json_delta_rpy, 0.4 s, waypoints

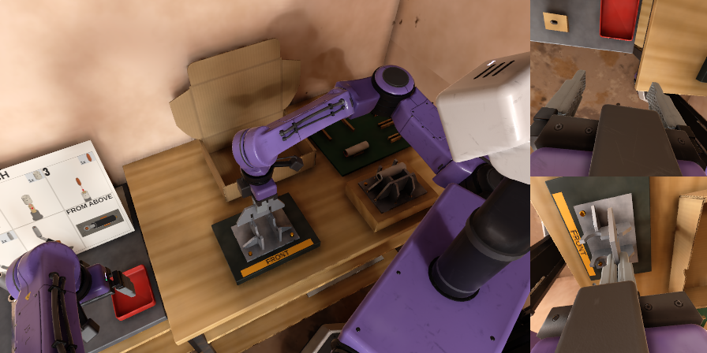R 452 -8 139, 1 0 -100, 93 -38 1, 6. L 523 373 164, 10 -10 -99, -42 -90 5, 94. Base. Camera 104 313 860, 44 -43 -79, -74 -67 -4

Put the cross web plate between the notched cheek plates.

{"right": {"position": {"x": 0.0, "y": 0.0, "z": -19.2}, "grip": 0.00}, "left": {"position": {"x": -0.3, "y": 0.0, "z": 0.2}}}
